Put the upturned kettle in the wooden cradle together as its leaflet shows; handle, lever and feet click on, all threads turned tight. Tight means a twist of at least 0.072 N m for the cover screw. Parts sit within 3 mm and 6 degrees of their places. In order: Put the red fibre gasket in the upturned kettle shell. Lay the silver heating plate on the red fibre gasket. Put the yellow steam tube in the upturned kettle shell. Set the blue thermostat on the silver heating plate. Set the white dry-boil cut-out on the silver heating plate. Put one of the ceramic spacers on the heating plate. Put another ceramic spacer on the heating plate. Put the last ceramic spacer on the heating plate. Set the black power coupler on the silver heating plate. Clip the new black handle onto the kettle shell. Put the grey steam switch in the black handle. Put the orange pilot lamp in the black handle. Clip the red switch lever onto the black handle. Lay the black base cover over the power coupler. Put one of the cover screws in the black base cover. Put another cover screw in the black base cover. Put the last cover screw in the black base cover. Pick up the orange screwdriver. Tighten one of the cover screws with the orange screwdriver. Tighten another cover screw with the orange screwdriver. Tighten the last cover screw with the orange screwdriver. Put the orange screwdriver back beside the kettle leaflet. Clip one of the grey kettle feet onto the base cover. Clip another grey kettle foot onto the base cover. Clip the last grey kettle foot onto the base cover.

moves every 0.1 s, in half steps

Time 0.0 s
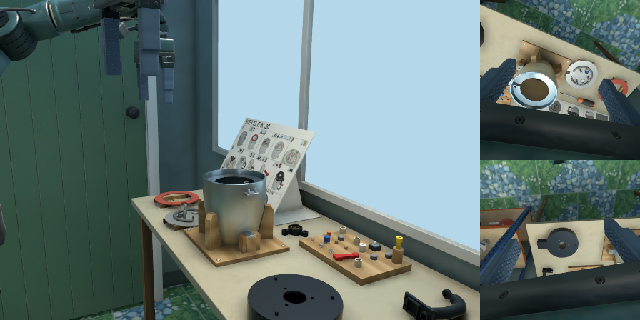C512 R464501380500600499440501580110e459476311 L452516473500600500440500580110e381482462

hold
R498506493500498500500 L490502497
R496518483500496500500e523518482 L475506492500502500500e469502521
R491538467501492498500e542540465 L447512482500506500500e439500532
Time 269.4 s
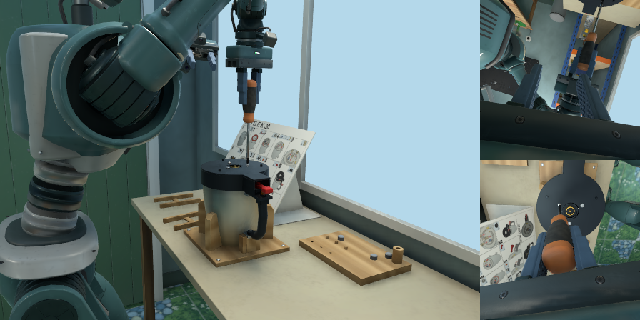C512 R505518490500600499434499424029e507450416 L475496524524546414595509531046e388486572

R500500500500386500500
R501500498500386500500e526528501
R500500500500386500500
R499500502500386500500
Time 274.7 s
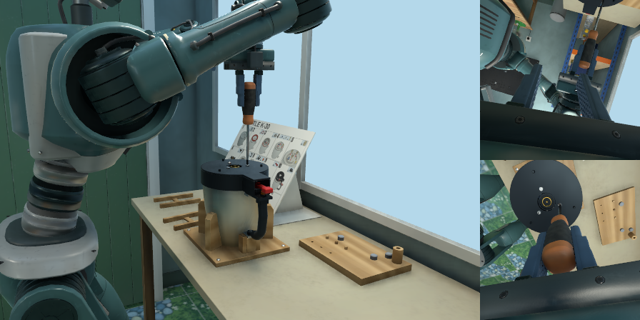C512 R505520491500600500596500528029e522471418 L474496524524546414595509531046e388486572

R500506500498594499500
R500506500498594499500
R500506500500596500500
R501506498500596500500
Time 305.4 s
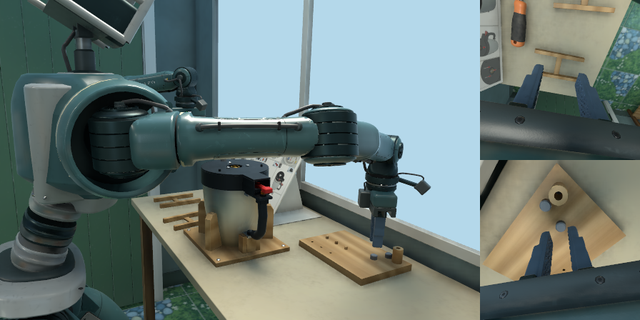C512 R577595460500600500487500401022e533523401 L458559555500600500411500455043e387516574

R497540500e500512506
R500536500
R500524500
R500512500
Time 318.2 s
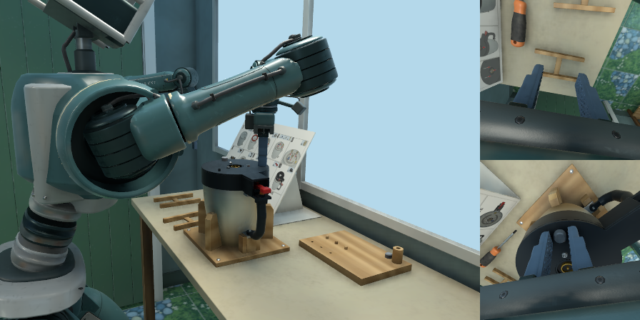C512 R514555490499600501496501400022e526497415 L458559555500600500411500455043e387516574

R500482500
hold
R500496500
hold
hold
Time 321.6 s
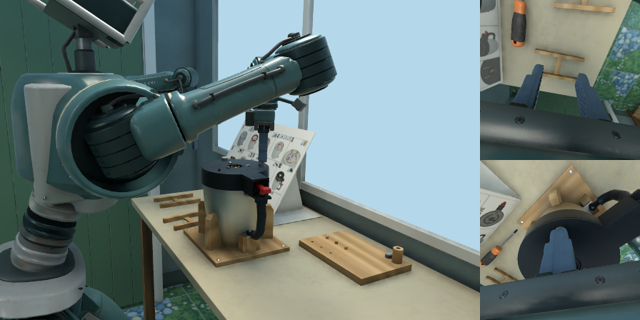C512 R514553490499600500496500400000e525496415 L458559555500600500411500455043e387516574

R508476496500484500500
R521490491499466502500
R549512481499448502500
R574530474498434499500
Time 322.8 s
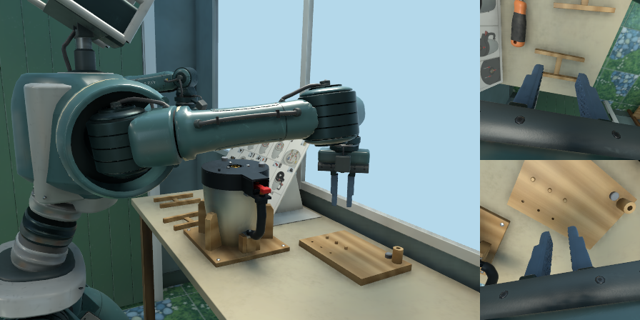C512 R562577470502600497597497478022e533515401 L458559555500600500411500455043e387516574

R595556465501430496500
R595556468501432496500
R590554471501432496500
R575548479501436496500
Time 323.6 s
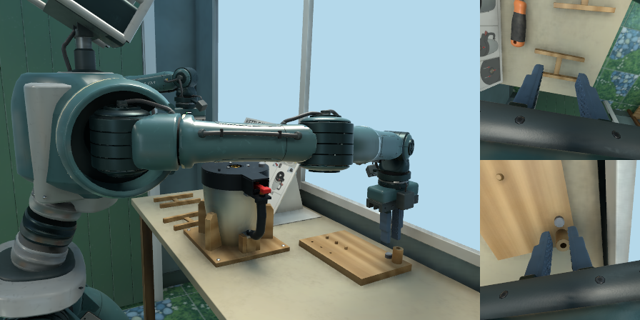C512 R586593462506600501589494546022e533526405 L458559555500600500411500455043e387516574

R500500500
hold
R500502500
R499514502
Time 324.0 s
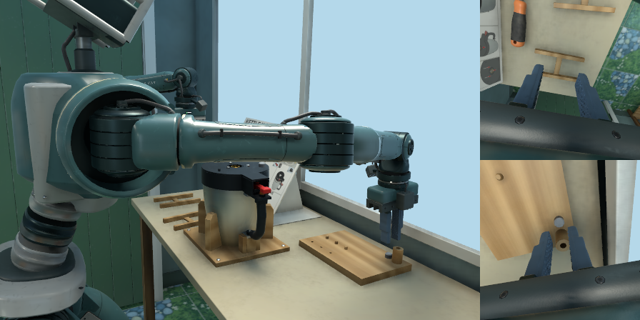C512 R586593462506600501589494546022e533526405 L458559555500600500411500455043e387516574

R497526503
R500538503502500501500
R500542503
R500534503
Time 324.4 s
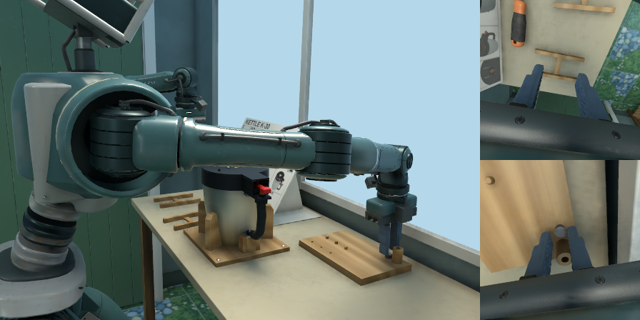C512 R586601462505600502589494546022e533530406 L458559555500600500411500455043e387516574

R502524501
hold
R500504500
hold
hold
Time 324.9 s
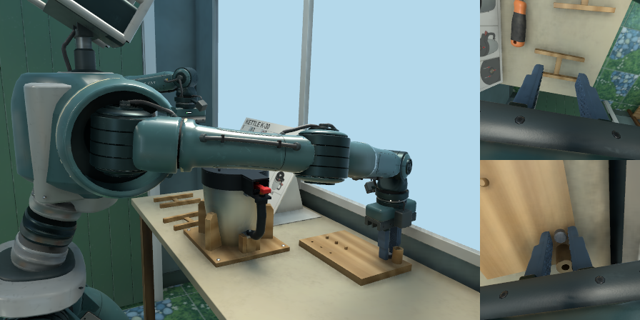C512 R586603462506600502589494546022e532532407 L458559555500600500411500455043e387516574

R500500500500500500478
hold
hold
hold
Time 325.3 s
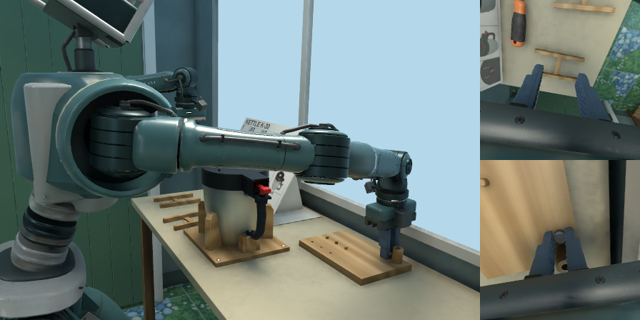C512 R586603462506600502589494546014e532532407 L458559555500600500411500455043e387516574

R500498500
R500484500
R500466500
R496442499
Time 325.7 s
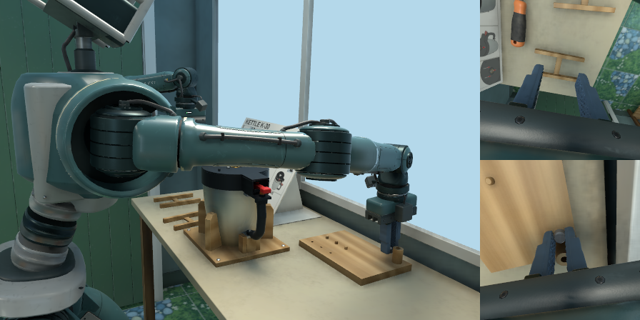C512 R586598462506600502589494546014e533530406 L458559555500600500411500455043e387516574

R487426503499500502500
R460424508
R430430512499500504500
R410434513
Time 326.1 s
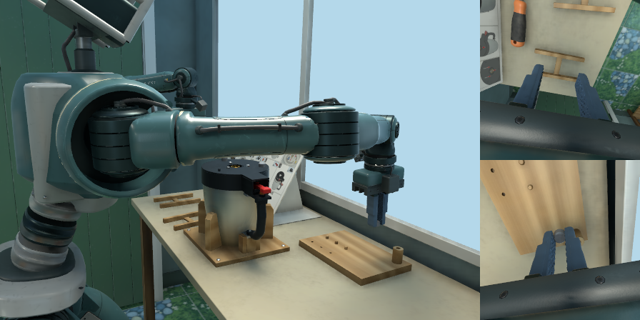C512 R575582464504600502589495546014e533522400 L458559555500600500411500455043e387516574

R398434516499502502500
R392436519499502502500e495454475
R390438520499502504500
R391442518
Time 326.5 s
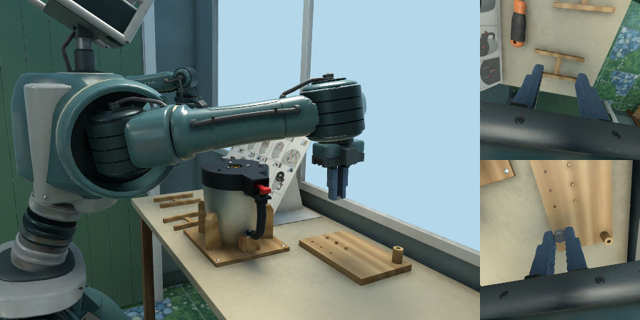C512 R552568468504600501589496545014e532513394 L458559555500600500411500455043e387516574

R389444517
R387448520497500503500
R385452521
R384456520
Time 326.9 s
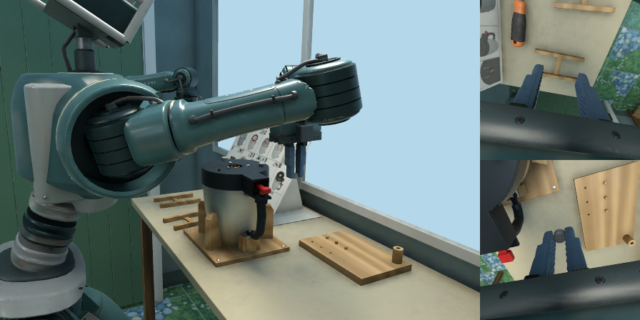C512 R528557472503600500589497545014e531506396 L458559555500600500411500455043e387516574

R382460519500502503500
R381470517499502504500
R379478516e485466545
R384488517
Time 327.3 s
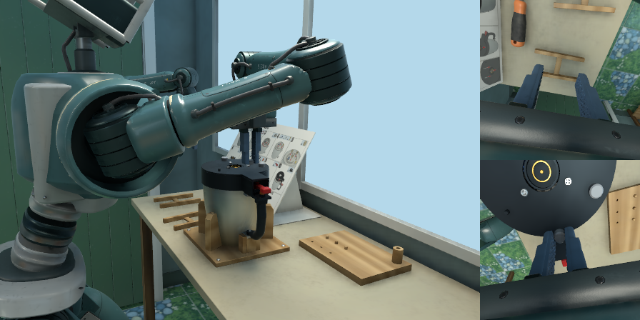C512 R503551476502600500590498544014e529499404 L458559555500600500411500455043e387516574

R393498515497502503500
R423508511
R454512505
R480510502
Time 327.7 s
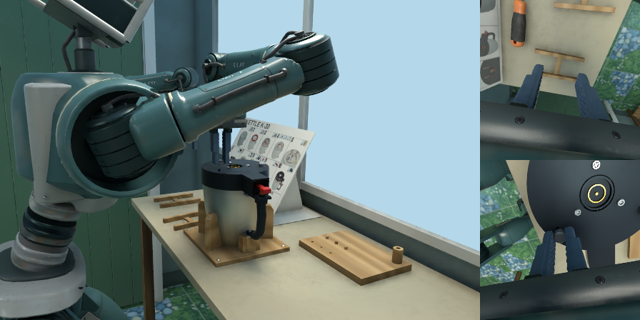C512 R488552478500600499590500543014e526496413 L458559555500600500411500455043e387516574

R494504500502500501500
hold
hold
R502502501
R501506498
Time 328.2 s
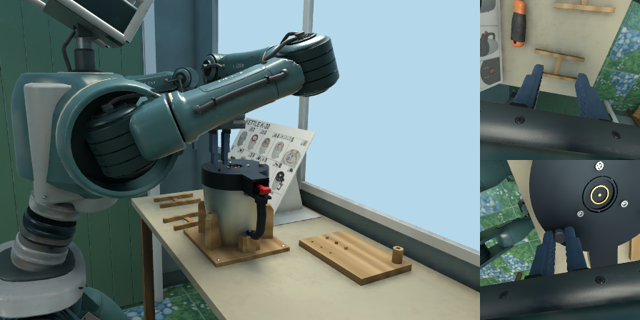C512 R488553478500600500590500543014e526496413 L458559555500600500411500455043e387516574

R501508498502498501500
R500510500
R500510500
R500510500
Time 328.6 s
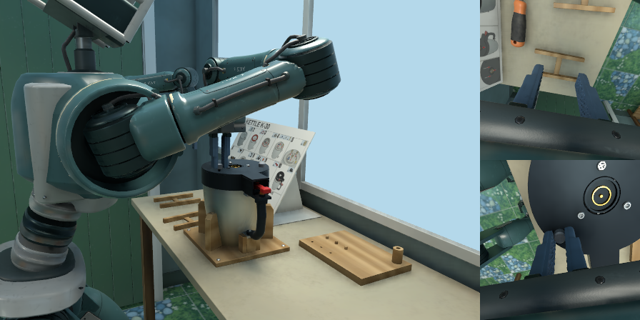C512 R488555478499600500590501544014e527497413 L458559555500600500411500455043e387516574

R500510500
R500510500
R500510500
R500514500
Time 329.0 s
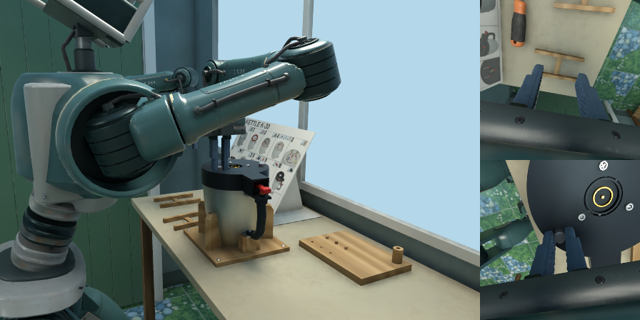C512 R488556478500600501590500544014e527498413 L458559555500600500411500455043e387516574

R500518500
R500522500498500499500
R500528500
R500530500
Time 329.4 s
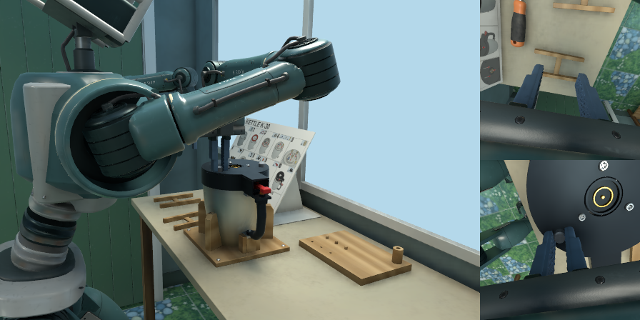C512 R488556478501600501590499544014e527498413 L458559555500600501411500455043e387516574

R502500501499500502500
hold
hold
hold
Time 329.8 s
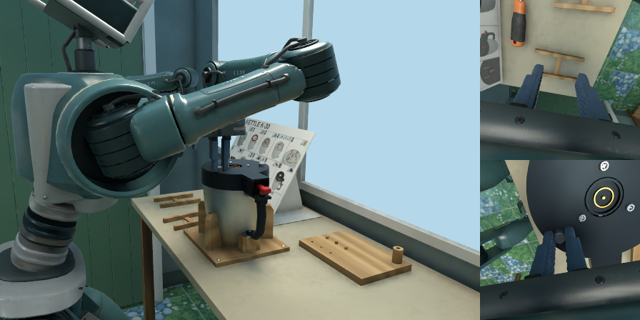C512 R488556478500600500590500544014e527498413 L458559555500600500411500455043e387516574

hold
hold
R500500500500500500540
R500500500500500500540
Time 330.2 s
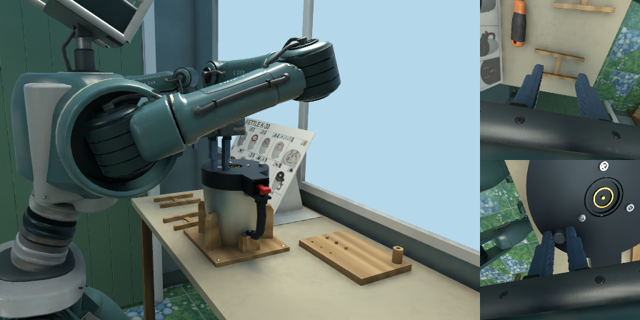C512 R488556478500600501590500544021e527498413 L458559555500600500411500455043e387516574

R501500498500500500540
R501500498500500500540
R500500500500500500540
R500500500500500500536
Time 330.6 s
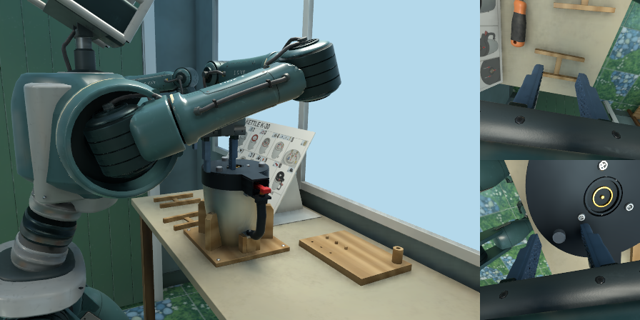C512 R488556478500600501590500544057e527498413 L458559555500600500411500455043e387516574

hold
hold
hold
hold
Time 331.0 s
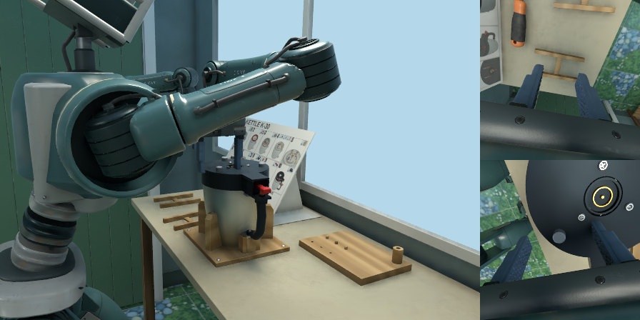C512 R488556478500600501590500544080e527498413 L458559555500600500411500455043e387516574

R500494500
R500482500
R500462506
R501436517
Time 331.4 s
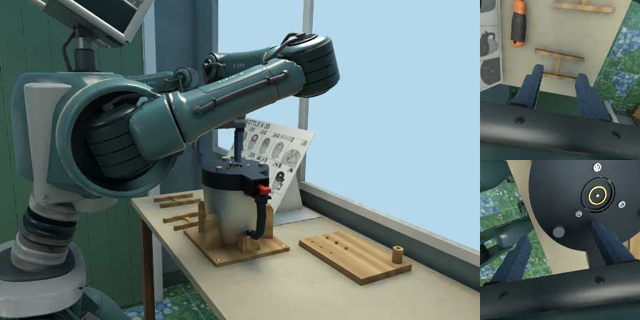C512 R488550478500600501590500544080e526496413 L458559555500600500411500455043e387516574

R506416531
R509406549
R511408559
R509412557
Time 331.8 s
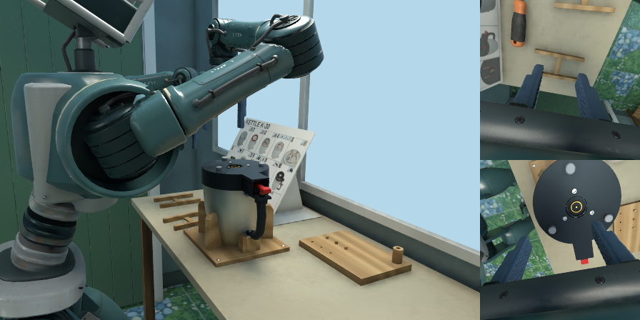C512 R490530489500600500590500543080e521489419 L458559555500600500411500455043e387516574

R509424549
R506450534
R504476517
R502492507
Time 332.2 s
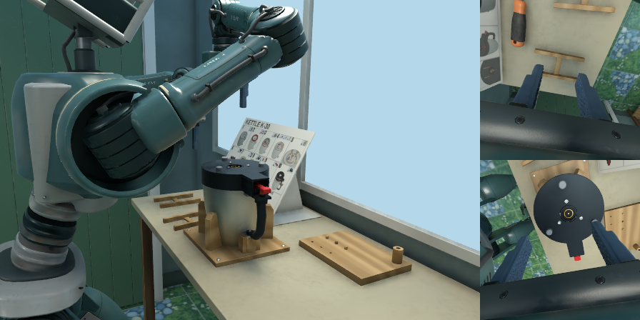C512 R491521495500600500590500543080e515485426 L458559555500600500411500455043e387516574

hold
hold
hold
hold
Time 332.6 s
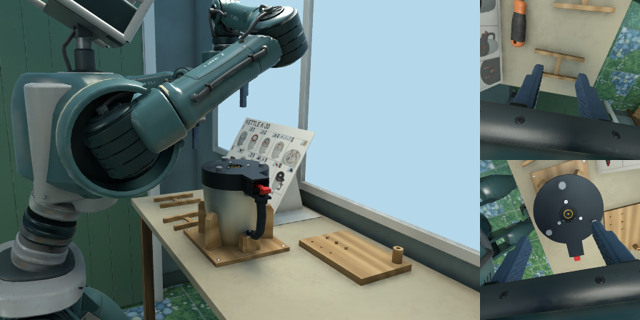C512 R491521495500600500590500543080e515484426 L458559555500600500411500455043e387516574

hold
hold
hold
hold
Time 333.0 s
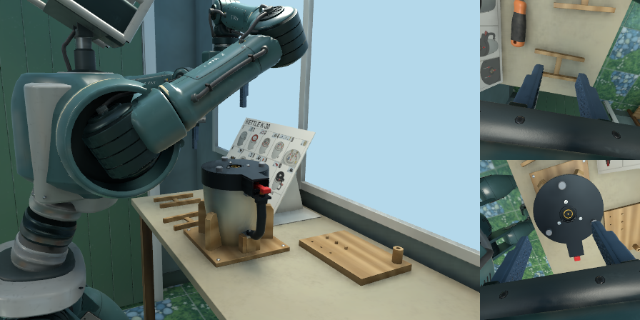C512 R491521495500600500590500543080e515484426 L458559555500600500411500455043e387516574

done
